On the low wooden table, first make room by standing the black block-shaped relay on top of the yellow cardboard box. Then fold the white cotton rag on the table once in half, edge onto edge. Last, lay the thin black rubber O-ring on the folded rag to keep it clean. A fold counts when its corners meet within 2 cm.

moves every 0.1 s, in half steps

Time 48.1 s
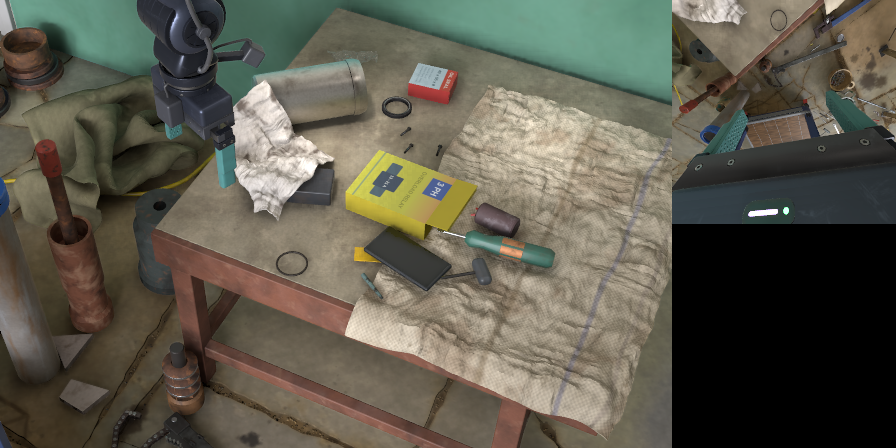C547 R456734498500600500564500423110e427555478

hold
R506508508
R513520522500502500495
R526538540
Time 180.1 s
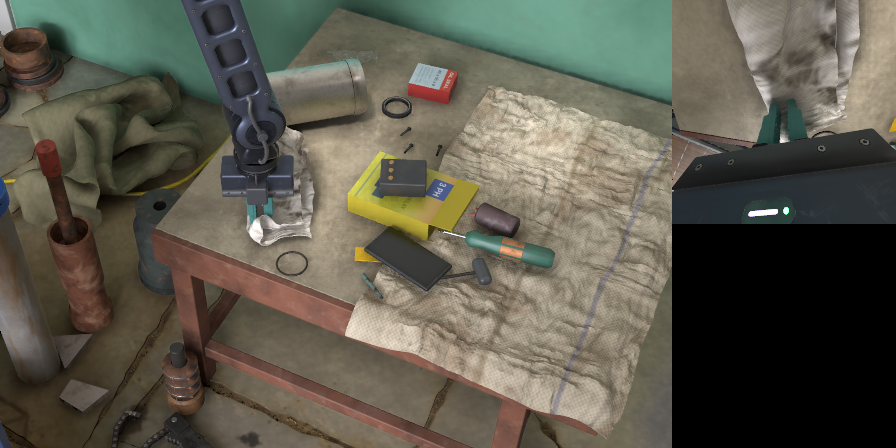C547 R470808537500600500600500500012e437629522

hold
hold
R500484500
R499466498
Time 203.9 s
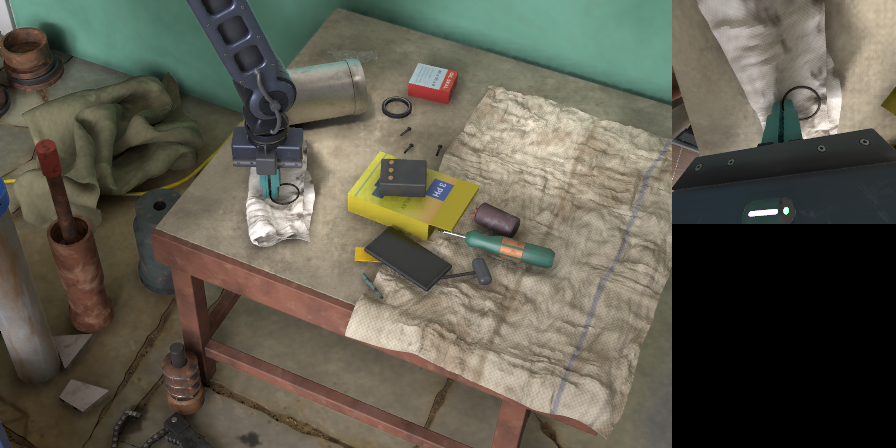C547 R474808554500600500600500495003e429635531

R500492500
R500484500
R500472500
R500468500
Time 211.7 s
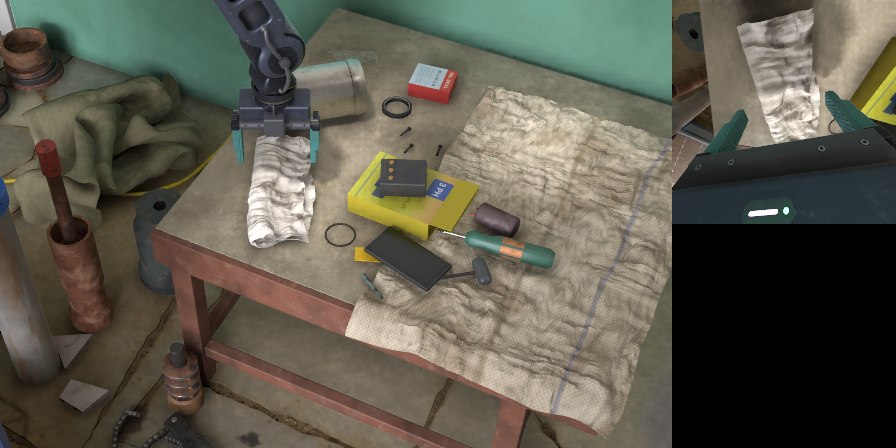C547 R477793559499600500600501501108e426623531

hold
R500500500
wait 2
R513500481500500500484
R528502460500502500460e522500482
R545504439500504500500
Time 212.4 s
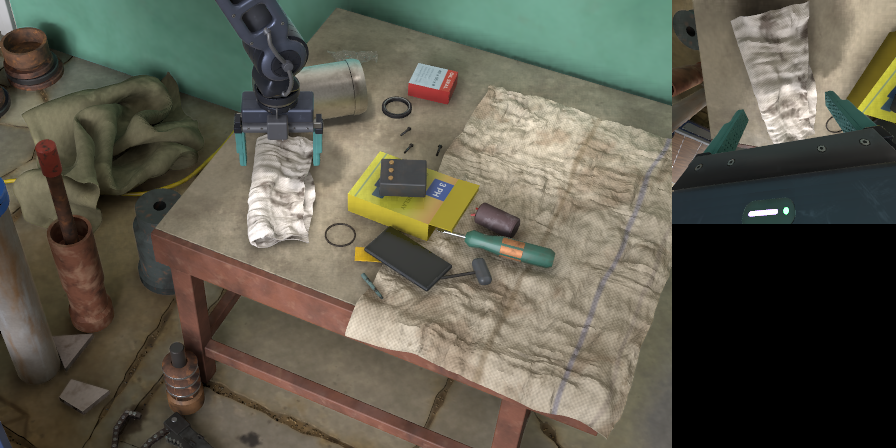C547 R479793556499600500600501500108e428623529

R550504428500504500460
R557504418500504500460
R557506418500504500460
R555514425500504500460
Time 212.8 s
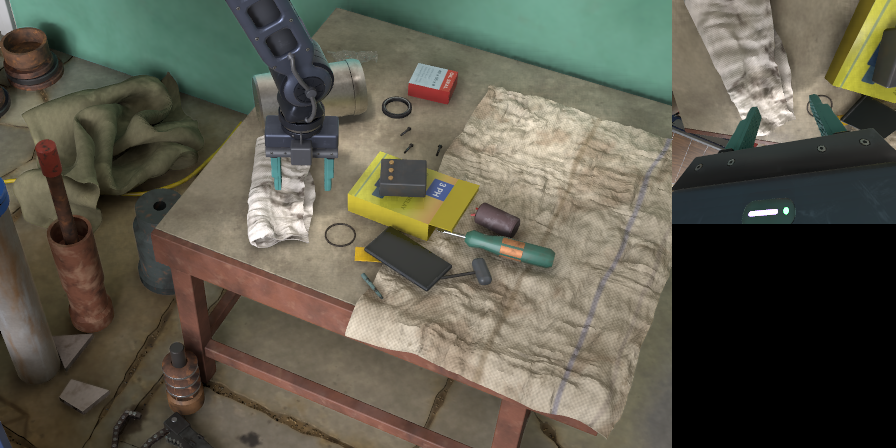C547 R489794542499600500600501497068e437623521

R548524432500504500460
R533536453500502500460
R519546472500502500467
R508544490
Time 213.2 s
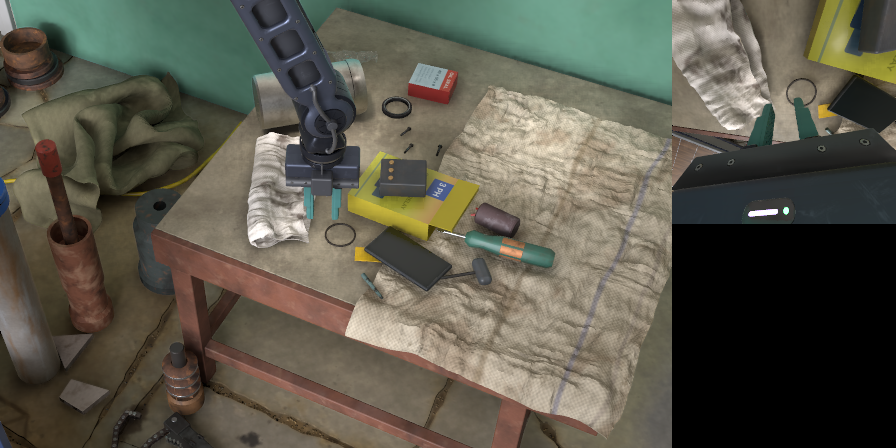C547 R496800532499600500600501496028e444628514

R504534495
R502520499
hold
hold
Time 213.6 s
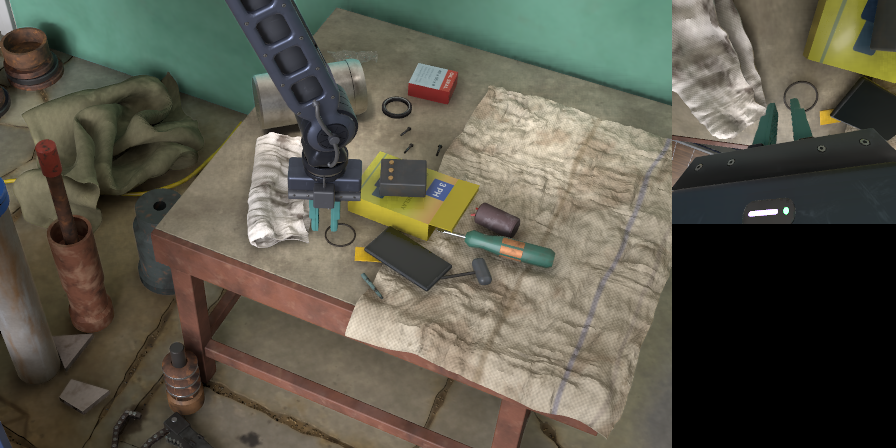C547 R496804532499600500600501495019e445633513

hold
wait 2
R482486505500500500496
R463476514500500500493e478468521
R444478522
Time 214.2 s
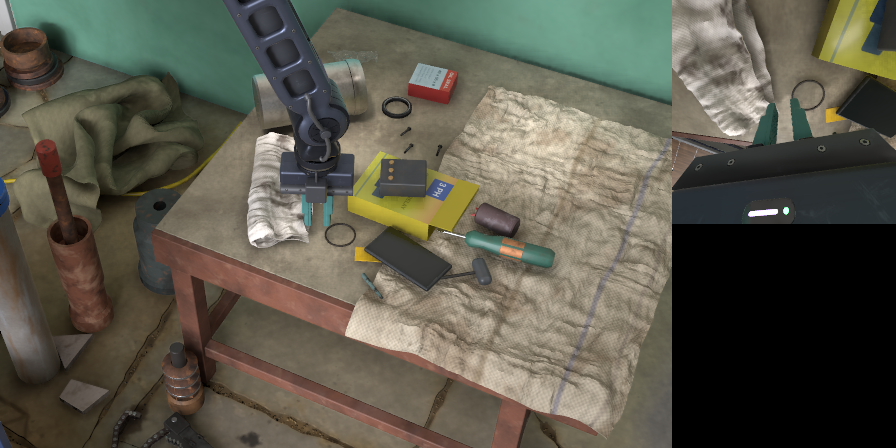C547 R492802533499600500600501495018e444630515

R440494525
R447516522
R465532517
R483538507
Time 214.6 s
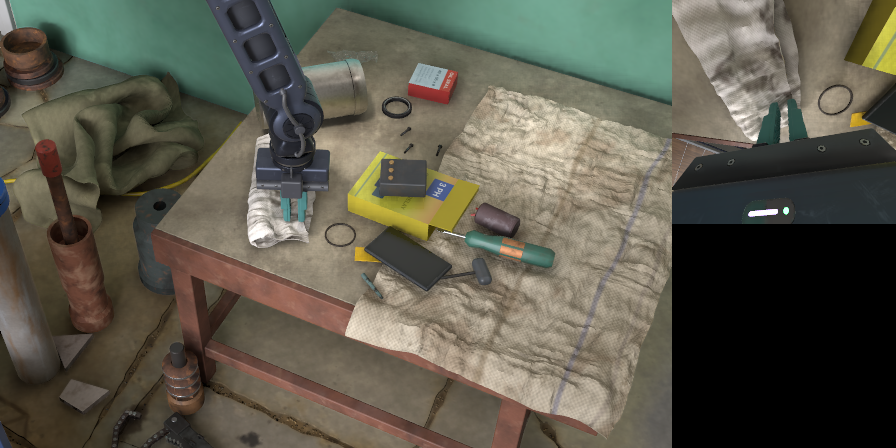C547 R484805537499600500600501495012e440629519

R492532503
R499518498
R500508497
R501502492
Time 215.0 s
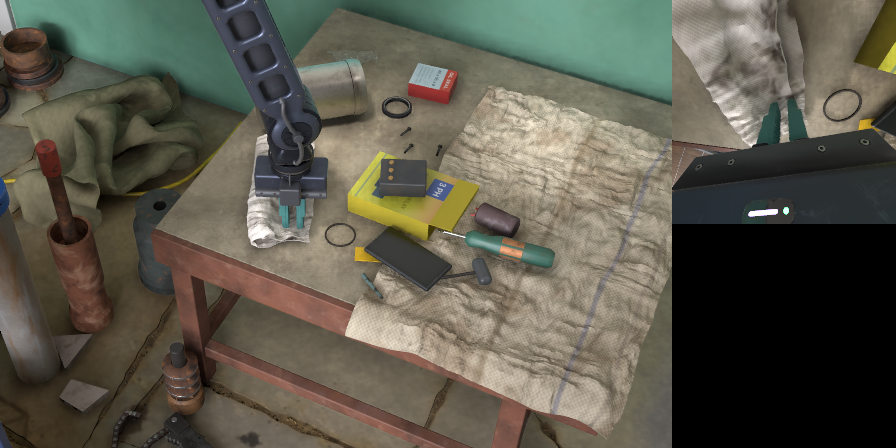C547 R483808537499600500600501495012e440633519

R501500487
R500500483
R501500484
R502500489
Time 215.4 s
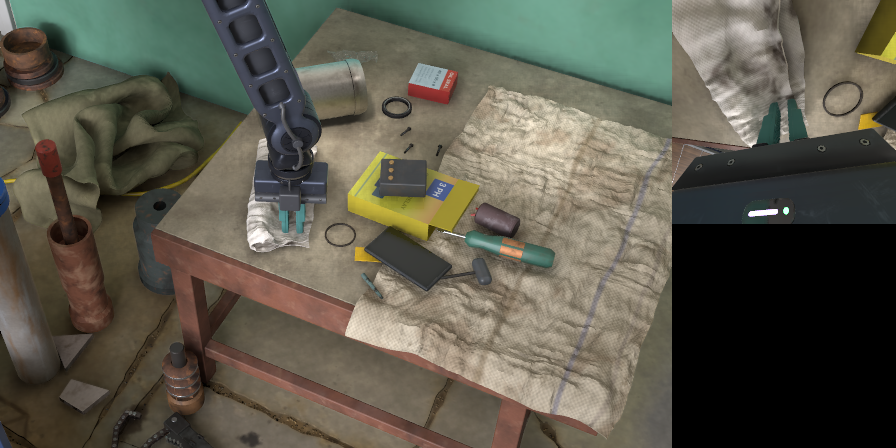C547 R483808534499600500600501495012e441633518

hold
hold
hold
R500486500
R502474499
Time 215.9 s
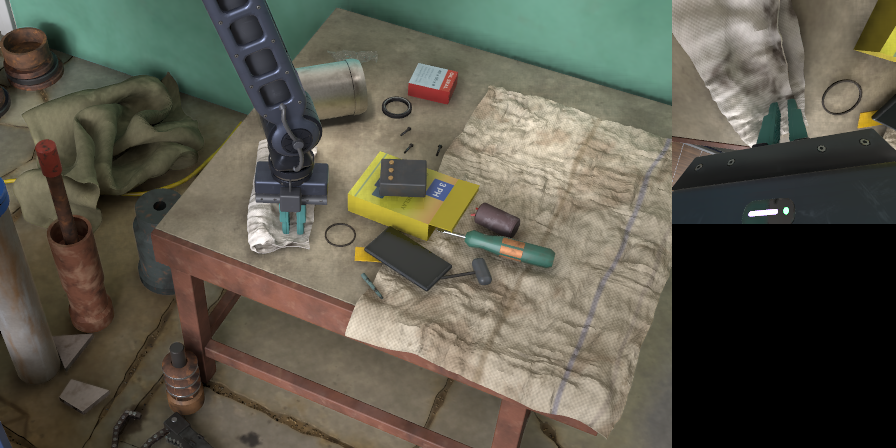C547 R483808534499600500600501495012e442632517

R513462498
R527464496500500500503
R541476493
R551490493500500500504
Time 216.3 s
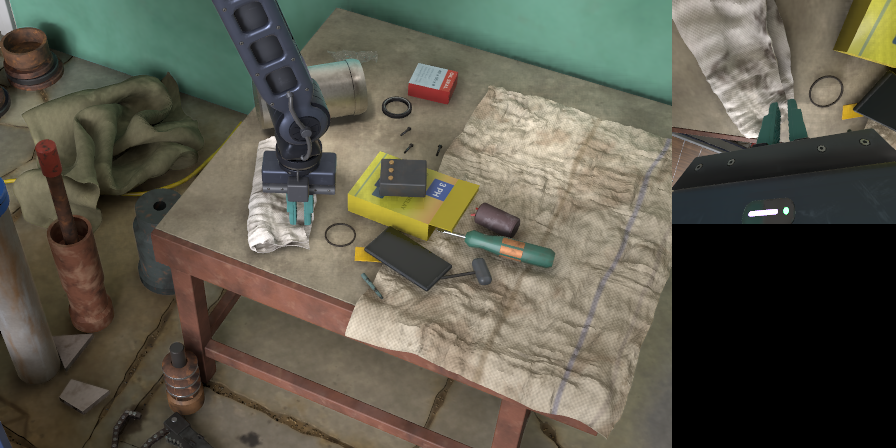C547 R488802533499600500600501495012e442627516

R551502493
R544506496
R528512495
R515516497
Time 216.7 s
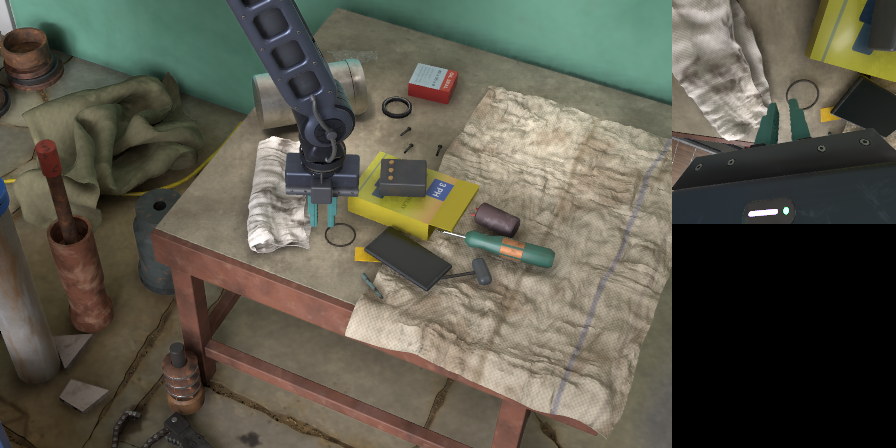C547 R496803532499600500600501495016e445631514

R506514498
hold
hold
hold
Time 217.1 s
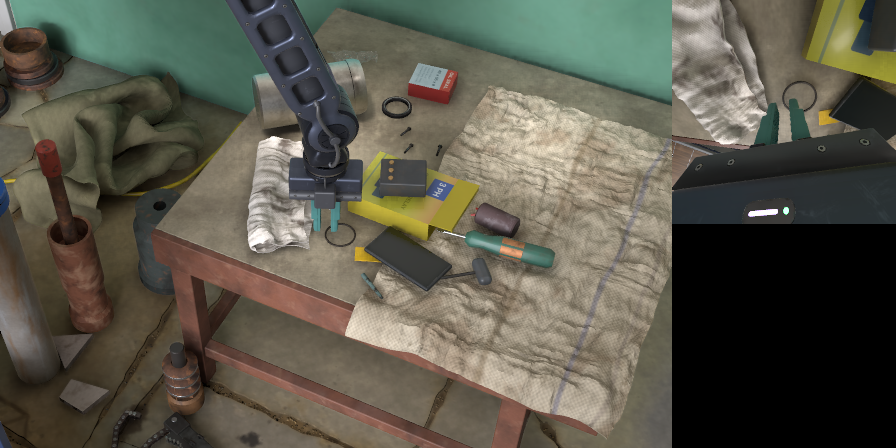C547 R497804532499600500600501495016e445633513

R500510500
R499522498500500500497e497522507
R499528498
R500524497
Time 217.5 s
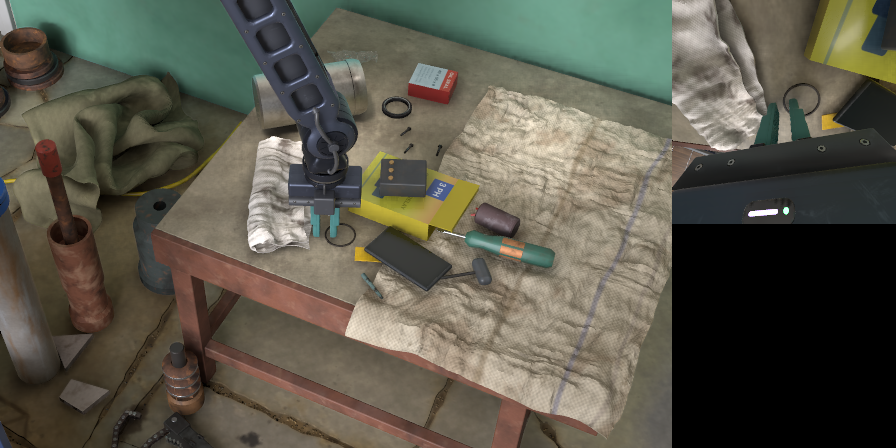C547 R496808531499600500600501495016e445636514

hold
R502506499
hold
R498502501500500500495
